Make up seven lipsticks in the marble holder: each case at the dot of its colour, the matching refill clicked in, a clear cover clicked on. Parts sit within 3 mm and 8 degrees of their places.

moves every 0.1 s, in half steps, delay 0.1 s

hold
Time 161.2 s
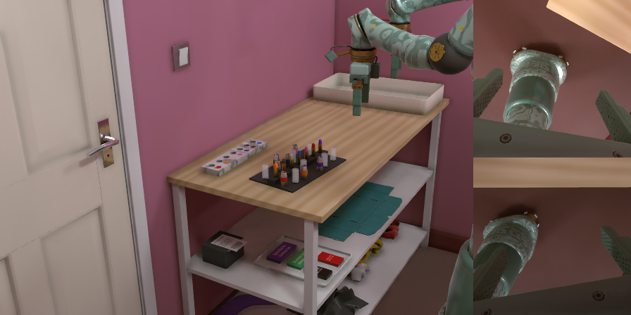C522 R626619712500600499536501593110e695544704 L578618622499600500536500593110e613568558

Le493498496
Le480494490
R501498498 Le473492486
hold
hold
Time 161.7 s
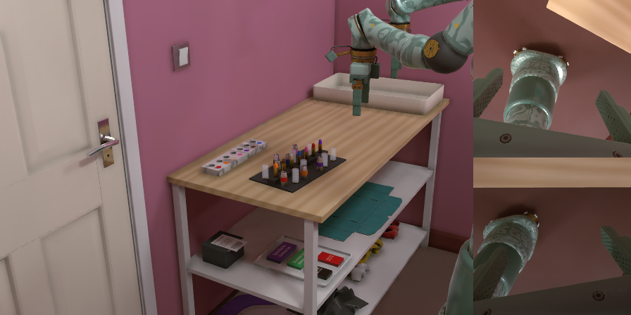C522 R626619712500600499536501593110e695544704 L578618622499600500536500593110e609567557

L503498499
hold
hold
hold
B501499503
B502498510
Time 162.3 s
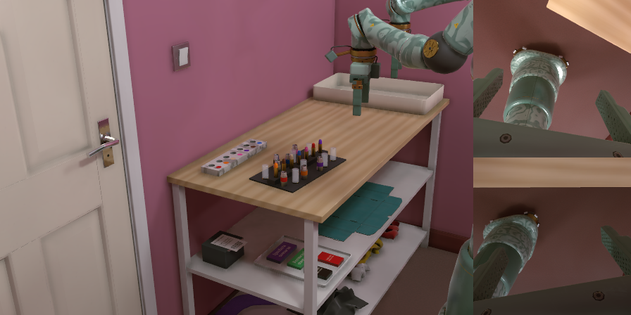C522 R626619712500600499536501593110e695544704 L578618622499600500536500593110e609567556

B505495520
B508492530
B510490539
B512489548
B514487556
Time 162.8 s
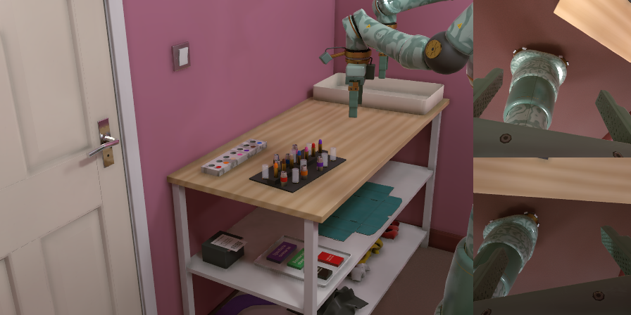C522 R612619712500600499528501596110e682544710 L573618618499600500528500596110e609567555

B516485563
B518483569
B519482574
B520482577
B521482579
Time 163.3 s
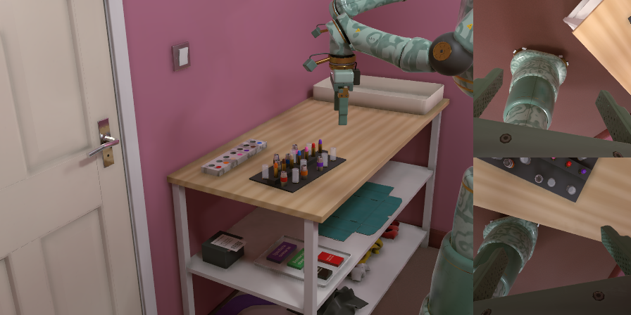C522 R576619704500600499504501600110e644544719 L560618604499600500504500600110e610567551

B521481581
B521481580
B521482578
B520482575
B518483571
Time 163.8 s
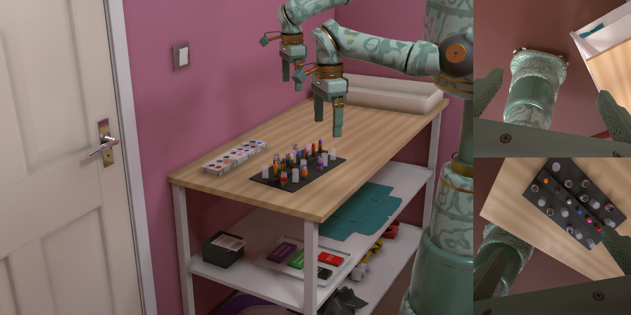C522 R535619683501600499474501597110e595544717 L549618582499600500474500597110e613567547

B517484566
B515486559
B513488551
B511490542
B508492533
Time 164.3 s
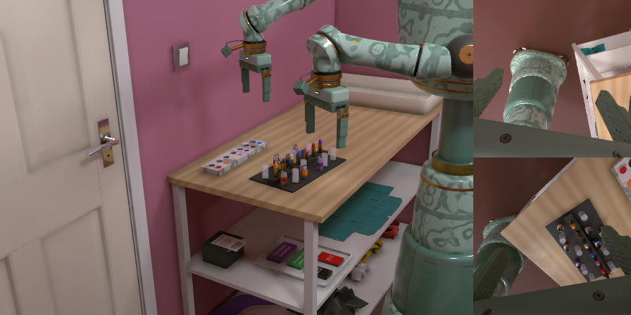C522 R508619658501600500452501588110e559544706 L546618564499600500452500588110e616567544

B506494524
B504496514
hold
hold
hold
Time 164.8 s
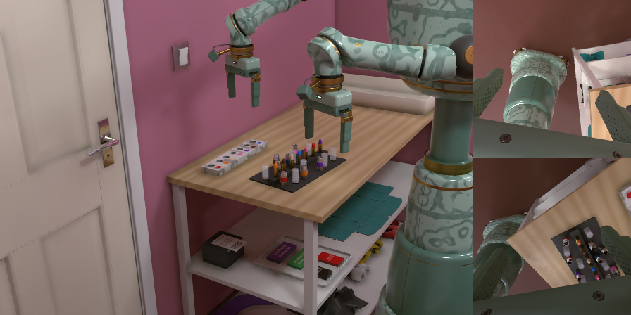C522 R500619648501600500445501584110e547544700 L546618557499600500445500584110e617567544

hold
hold
L533500492
L562498487
L551500489
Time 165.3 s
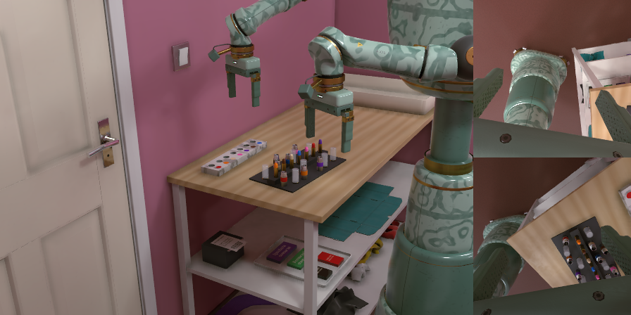C522 R500619648501600500445501584110e548544700 L548618557499600500446500584110e620569543

hold
hold
hold
hold
hold
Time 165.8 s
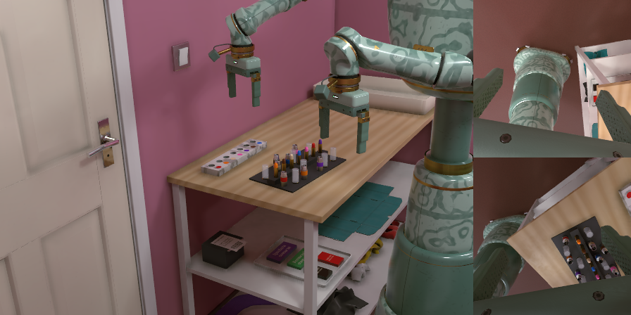C522 R501619648501600500445501584110e548544700 L554618556499600500445500584110e626573542

L504498498
L504498498
hold
hold
hold
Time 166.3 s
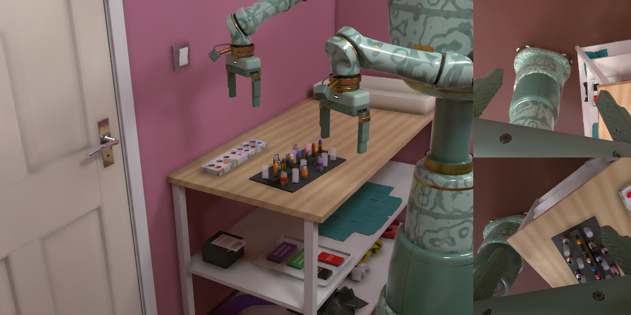C522 R501619648501600500445501584110e548544700 L555618555499600500445500584110e626573542

hold
R500498500
R493494496501498503500
R481486488500494507500e500508493
R469476481502492513500e499516486
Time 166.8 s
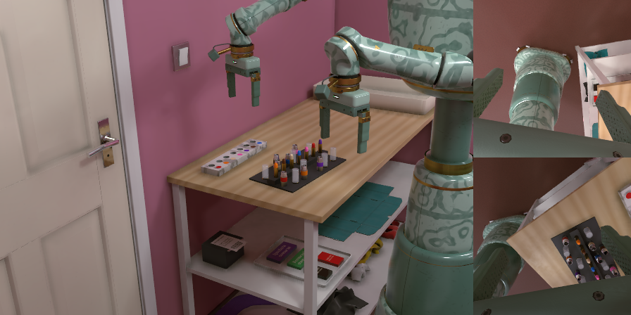C522 R500618648500600500445500584110e547544700 L555618555499600499445500584110e626573542

R455464477503490518500e499522478
R442452476504488524500e501526472
R434440478507488530500e500532465
R427426485510492534500e501536461
R421412498513498536500e501538453
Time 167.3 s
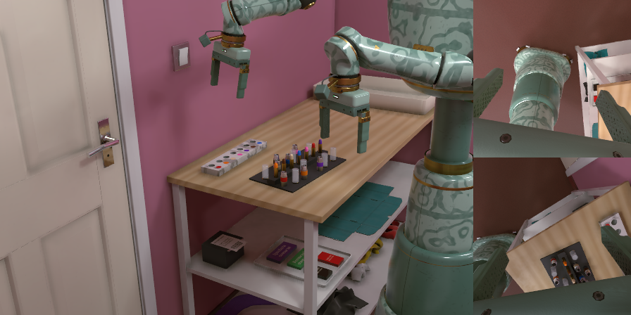C522 R487608643481598502438487577110e547551694 L555618555499600499445500584110e626573542

R423402518516504536500e501538444
R433398541520514533500e506540438
R449400572524524529500e509542433
R474404611532536524500e512540430
R508410655542552516500e513534437
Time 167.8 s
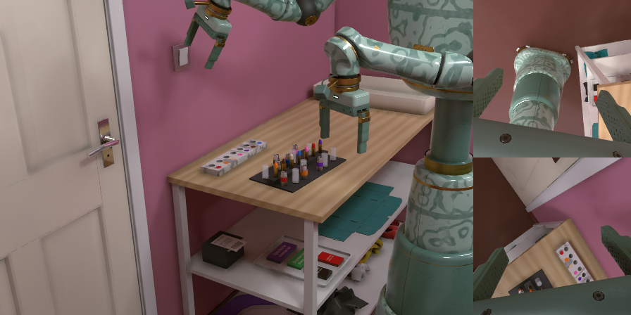C522 R468582650454587519452458577110e548561679 L555618555499600499445500584110e626573542

R544412687550564510500e512524451
R583410697556572501500e509516466
R619404688551580494500e501506475
R638406669535582489500e488494474
R623428639505568489500e470480472
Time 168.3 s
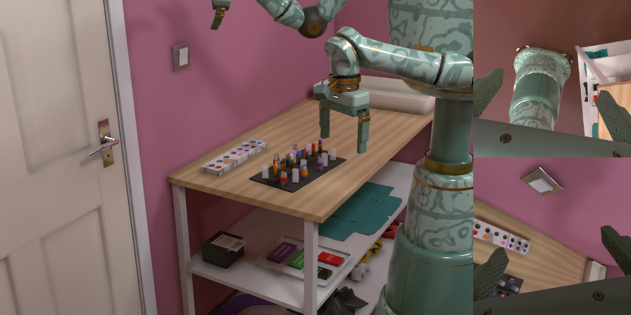C522 R482558698478564573498424565110e551567667 L555618555499600500445500584110e626573542

R588466608475544494500e456466473
R562498585460526501500e453458473
R553522566455518505500e455454474
R551538550456512506500e459454475
R548552532456508506500e464456478
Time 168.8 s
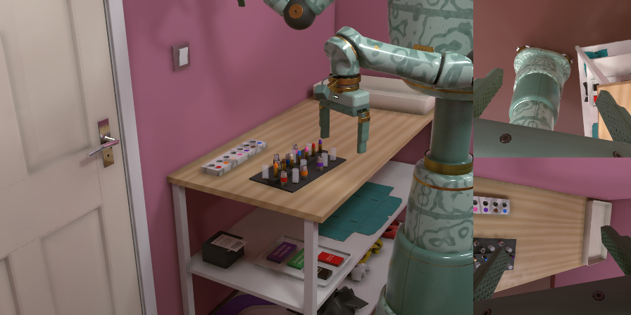C522 R505551726508579560521440577110e540558660 L555618555499600500445500584110e626573542

R544560516456504506500e468458480
R537564501459502505500e471460482
R530566490464500506500e476462483
R523562481465498507500e479464485
R520556475471496505500e482468487
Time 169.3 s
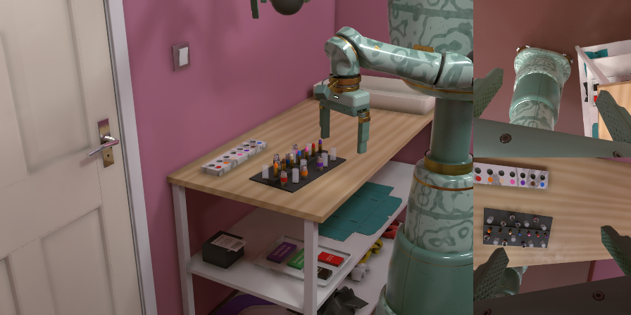C522 R516567730505597525526475593110e532547655 L555618555499600499445500584110e626573542

R515548472476496504500e487474487
R510540473479496504500e489480491
R507530476483496504500e491484495
R505518484489498503500e495488497
R502508492e497492498
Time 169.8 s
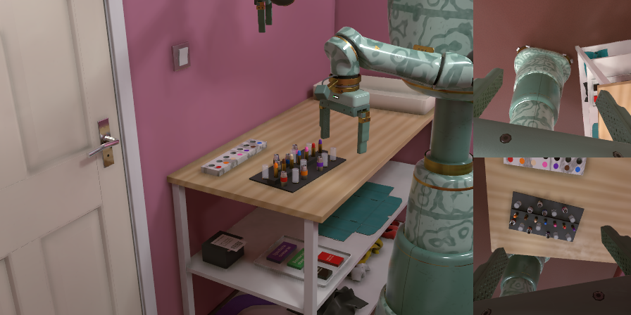C522 R519580723500600502522498597110e529540652 L555618555499600499445500584110e626573542

R502502497498500499500e499498497
R501500498
hold
hold
hold
R502504501 L502504501
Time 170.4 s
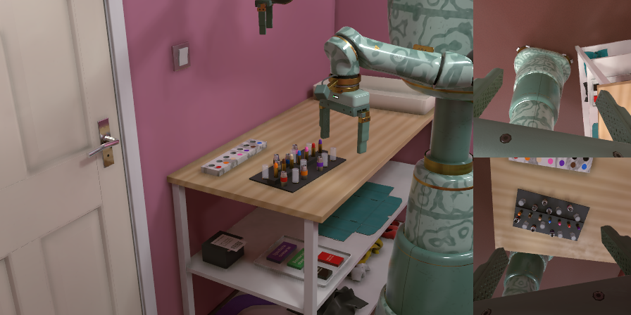C522 R520581722500600500522500597110e528539652 L555618555499600499445500584110e626573542

R502512501e497506498 L502512501e500512500
R501520498e493512496 L500520500e498524499
R501526498e495520497 L500528500e498532499
R500534500e495526497 L500534500e500536500
R500542500e497532498 L501542498e500540500
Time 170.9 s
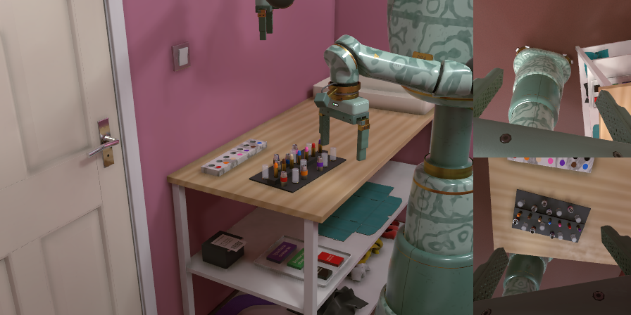C522 R520587722500600500522500597110e527542651 L555623556499600499445500584110e626577542

R500548500e498538499 L501548498e501542498
R501550498e499540497 L500552500e501542498
R500544500e498538499 L502546501e500542500
R500538500e497536498 L502538501e500542500
R502538501e496536500 L500538500e500542500
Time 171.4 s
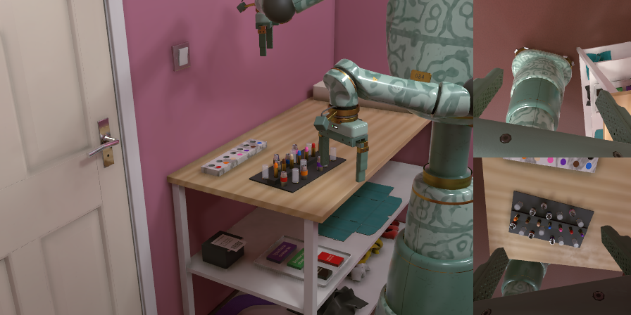C522 R520599722500600500522500597110e527552651 L555636556499600499445500584110e626588542

R503540499e497536498 L500540500e500542500
R500542500e497538498 L500540500e500542500
R500542500e498538499 L502542501e500542500
R500540500e497538501 L502540501e500542500
R502538501e496536500 L500538500e498542499
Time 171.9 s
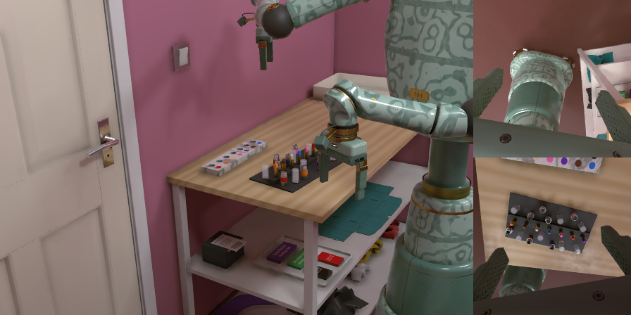C522 R520611722500600500522500597110e526562651 L555647556499600500445500584110e626600542

R503540499e496538500 L501542498e498544499
R501540498e497538498 L501542498e500544500
R500538500e496538500 L502540501e500542500
R502538501e496536500 L500536500e498542499
R502542501e496538500 L500540500e498542499
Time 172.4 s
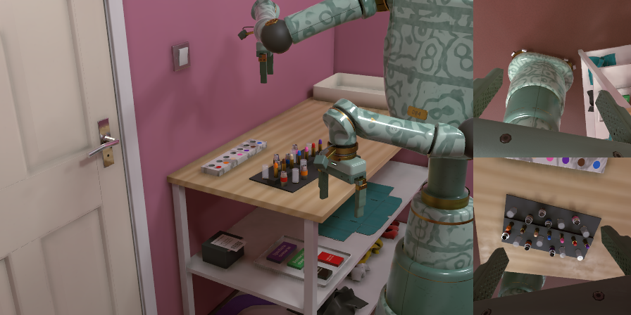C522 R520622722500600500522500597110e525573651 L555658556499600500445500584110e626611542

R500540500e496538500 L500542500e498542499
R500538500e496538500 L502540501e500542500
R500536500e494536499 L501536498e500542500
R501540498e494538499 L501540498e498542499
R503542499e494540499 L502542501e498544499
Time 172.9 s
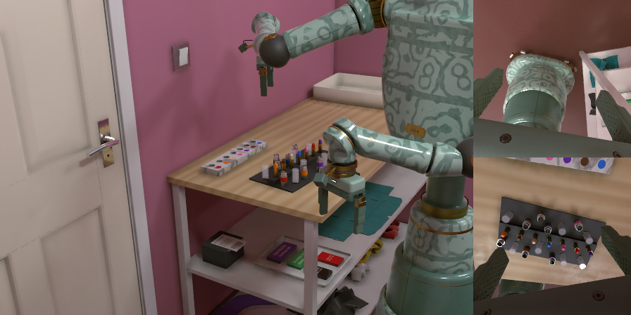C522 R520633722500600500522500597110e524583650 L555669555499600499445500584110e626623542

R500542500e494540499 L502542501e498544499
R500538500e493536500 L500538500e497544501
R500540500e494538499 L500540500e497544501
R500540500e494538499 L500540500e498544499
R500538500e493538500 L500540500e498544499
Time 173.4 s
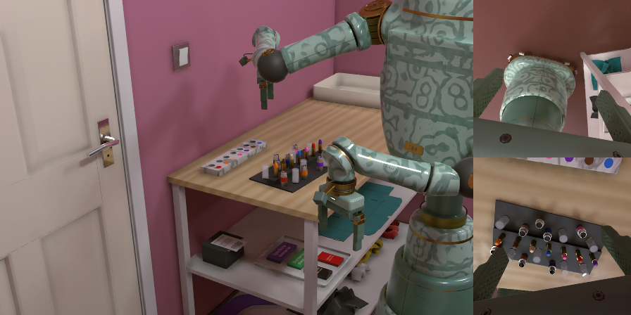C522 R520644722500600500522500597110e522593650 L555681556499600500445500584110e625635541

R503538499e491538499 L500538500e498544499
R503542499e491538499 L502540501e498546499
R500540500e491538499 L503540499e500546500
R500538500e491536499 L500540500e499546502
R502534501e490534501 L500534500e497544501
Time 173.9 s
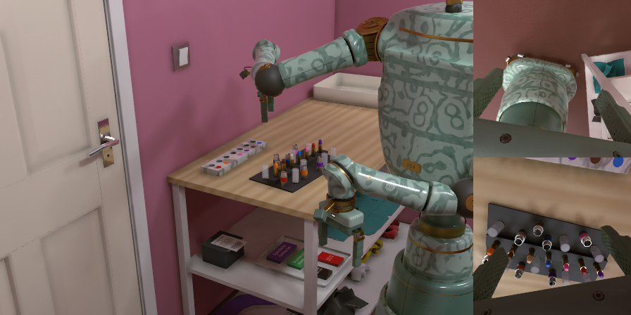C522 R520655722500600500522500597110e520604650 L555692556499600500445500584110e625647541

R500526500e488530500 L500526500e496544502
R500518500e490518501 L500518500e498532503
R503512499e494506501 L501510498e499516502
R502504501
L502502501
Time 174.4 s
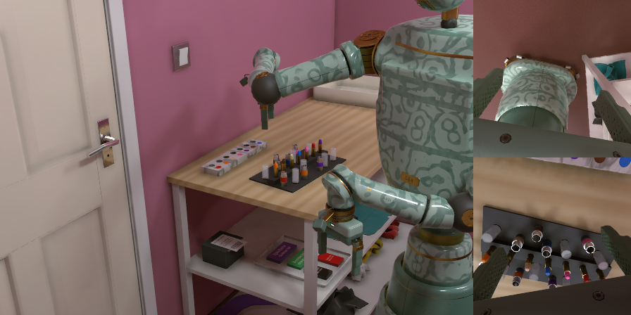C522 R520661722500600500522500597110e517610650 L555697555499600500445500584110e625657542

hold
hold
hold
R518514490501486503460
R536528480500472507460
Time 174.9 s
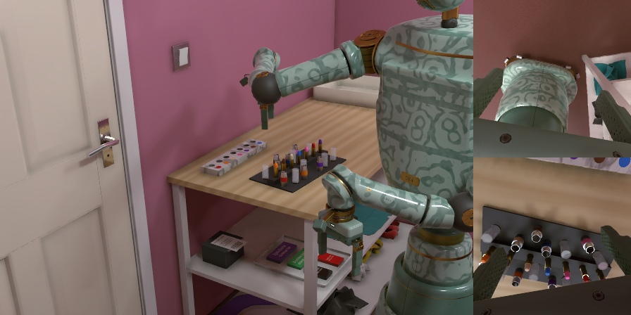C522 R520661722500600500521500598109e517609650 L555697556499600499445500584110e625657542

R546536472500466507460
R549538469500468504461
R551540470499468506500
R550538472499468506500
R541530476499468506500
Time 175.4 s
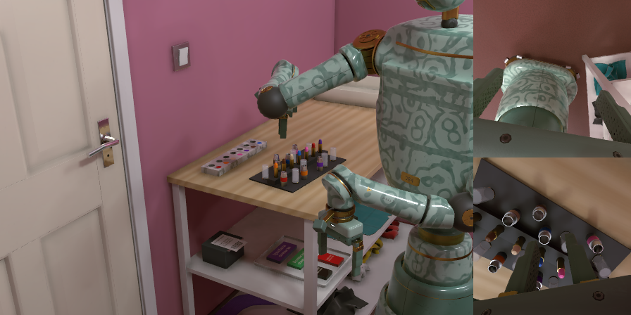C522 R533671715494600499490500600031e521619645 L555697556499600499445500584110e625657542

R529522480500468504500
R515512491501480503500
R507504497
hold
hold
R496518500
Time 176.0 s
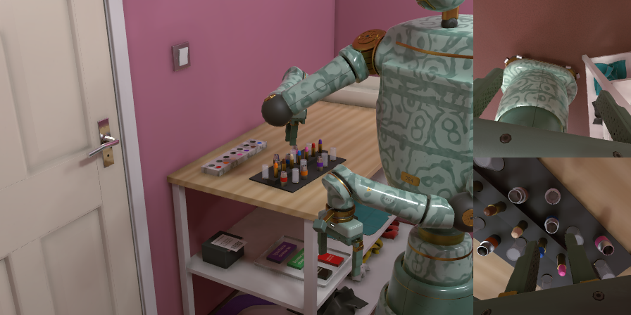C522 R538676711491600498473500596031e524624643 L555697556499600499445500584110e625657542

R489534498
R490536496
R494528499
R497516498
hold
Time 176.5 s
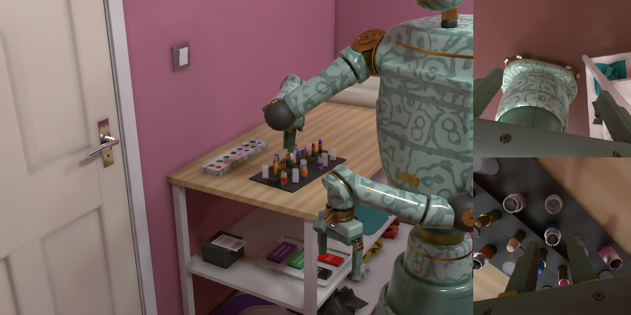C522 R536683711492600498473500596031e526627641 L555697556499600499445500584110e625657542

hold
hold
R501520503
R501540503
R502544501
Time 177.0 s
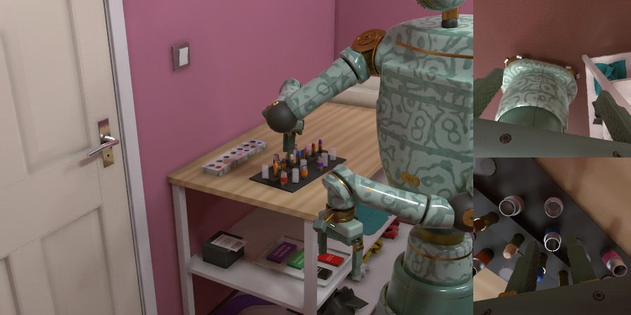C522 R536686711492600498473500596031e527628641 L555697556499600500445500584110e625657542

R501536498499500502500
R501522498
R502506501500500500500
hold
R500498500500500500469
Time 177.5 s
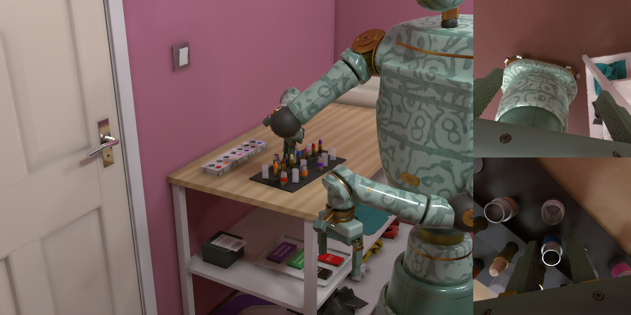C522 R536693711491600497473500596031e530632641 L555697556499600499445500584110e625657542

hold
hold
hold
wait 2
R500460500
R498422503500502500500
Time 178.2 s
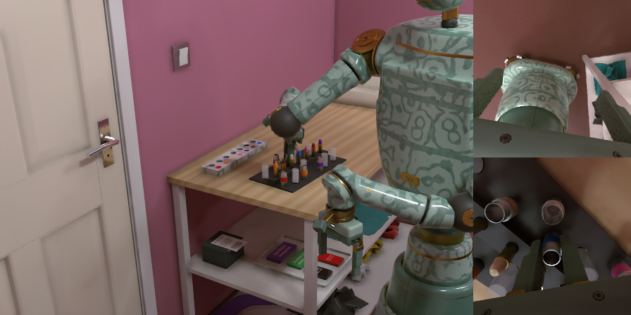C522 R536692710491600497473501596021e529632641 L555697556499600499445500584110e625657542

R489410521500514500500
R476422546498526499500
R462452573498532499500
R452484590500534500500
R447504597502534501500
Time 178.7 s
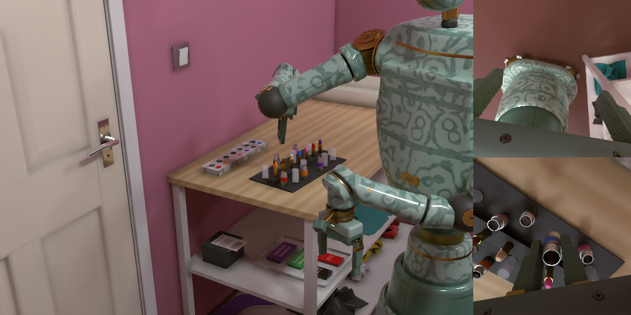C522 R529674722491600498492501600021e522620650 L555697556499600500445500584110e625657542

R446512598502532501500
R446516598502532501500
R446518598503534502500
R446522598503534502500
R448526595503534502500
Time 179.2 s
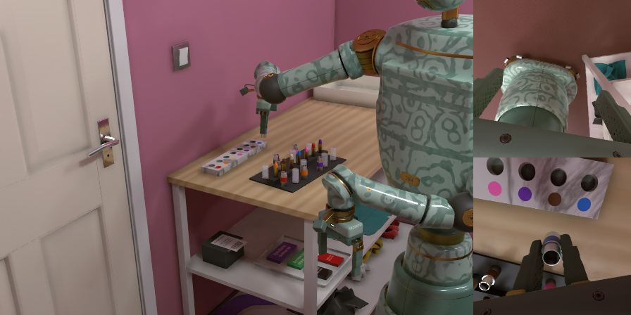C522 R515678749492600501523501597021e524616674 L555697556499600500445500584110e625657542

R457530581503534502500
R467530562503530502500
R480516532502518504500
R494504510501508503500
R498500499
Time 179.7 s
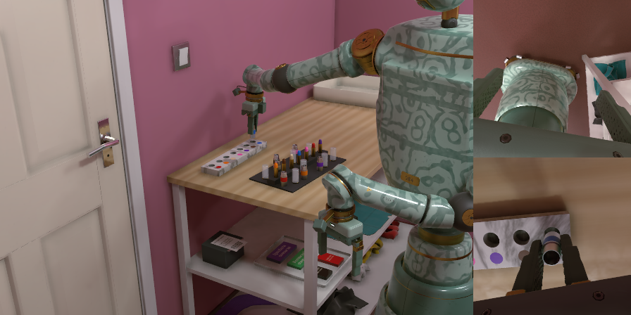C522 R506685765492600504545500589021e534615696 L555697556499600499445500584110e625657542

hold
hold
hold
R500502500
R501506498
R503510499
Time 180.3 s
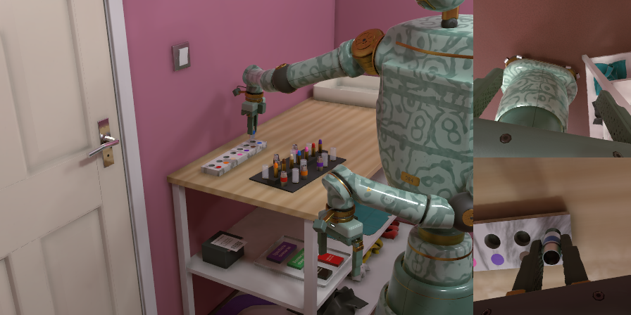C522 R506685765492600504546501589021e535615696 L555697556499600499445500584110e625657542

R501510498
R501510498
R501510498
R502510501
R502510501
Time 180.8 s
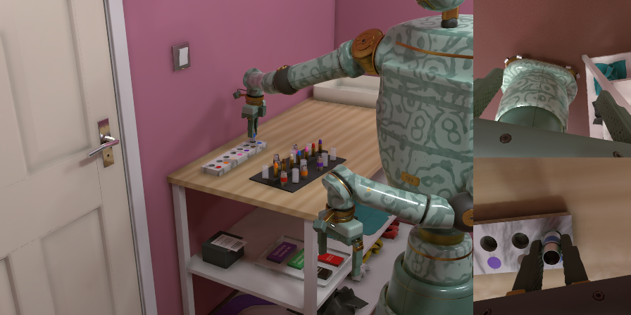C522 R506688764492600504546501589021e536616696 L555697556499600499445500584110e625657542

R500510500
R500510500
R500510500
R500510500
R500510500
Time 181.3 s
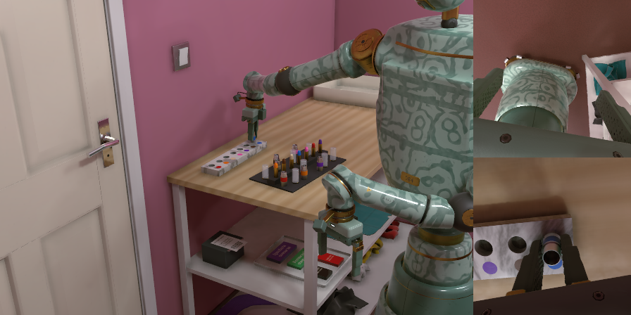C522 R506691764492600504546501589021e538617698 L555697556499600500445500584110e625657542

R502506501
hold
hold
R501500498501500498510
hold
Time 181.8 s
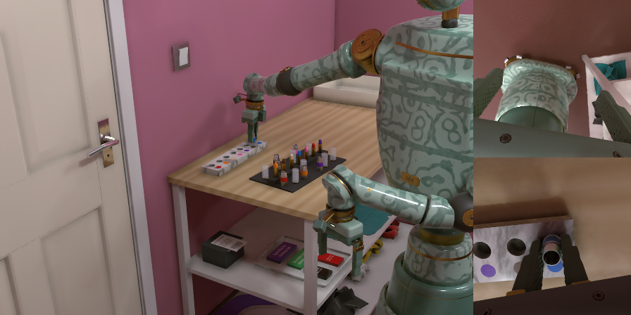C522 R506692764492600504546501589021e539618699 L555697555499600500445500584110e625657542

R500496500
R502486501
R503460499
R506436494
R526434481500512500500
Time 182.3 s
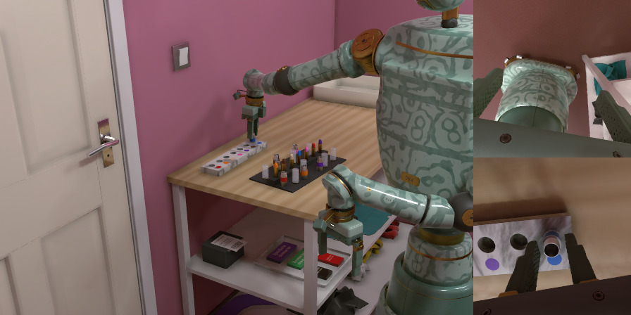C522 R507686764492600504546500589031e536617696 L555697556499600499445500584110e625657542

R549450462500526500500
R553478436500530500500
R547500416498530499500
R538512404498532499500
R529514400498532499500
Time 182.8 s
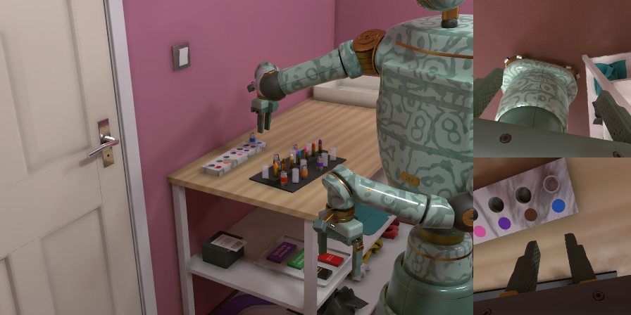C522 R518679749492599507565500576031e524615677 L555697556499600499445500584110e625657542

R522512399498532499500
R521512398498530496500
R521512398498530496500
R520512399498532499500
R517510414498532499500
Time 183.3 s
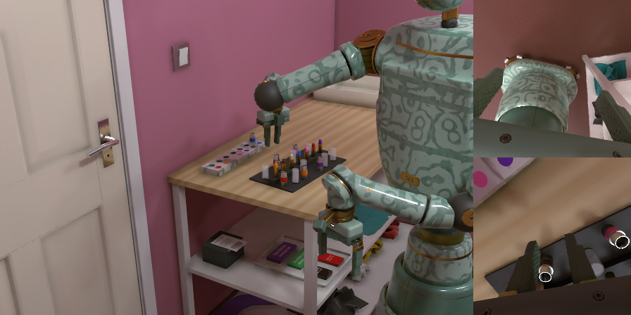C522 R523682722495600508584500554031e519615650 L555697556499600499445500584110e625657542

R515510434498530499500
R510506464498518499500
R505502489
R501500498
hold
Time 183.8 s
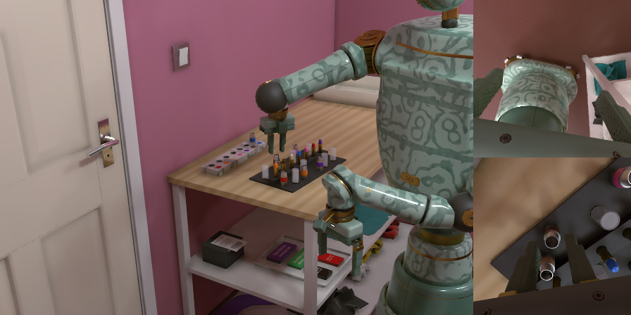C522 R526683711496600508592500539031e520612637 L555697556499600499445500584110e625657542

hold
hold
R500520500
R499540502
R501546503
R502538501
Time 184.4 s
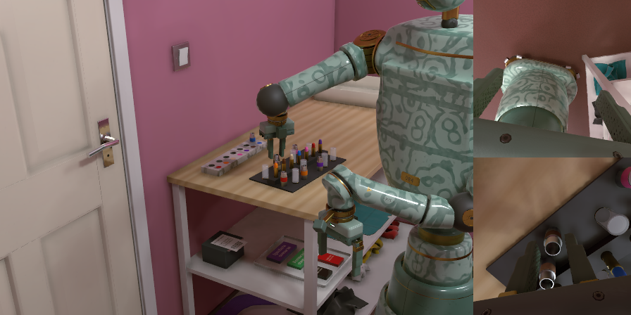C522 R526689711496600508592500539031e520615637 L555697556499600500445500584110e625657542

R500522500
hold
hold
R502498501500500500469
hold
hold
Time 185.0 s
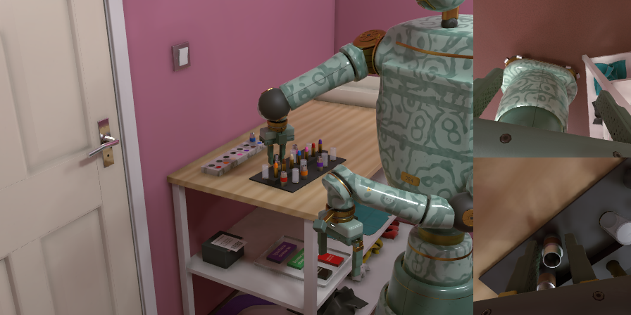C522 R526693711496600508592500539031e522618638 L555697556499600499445500584110e625657542

hold
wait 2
R501466498
R499432502
R493420512e485462502
R485428528e486468519
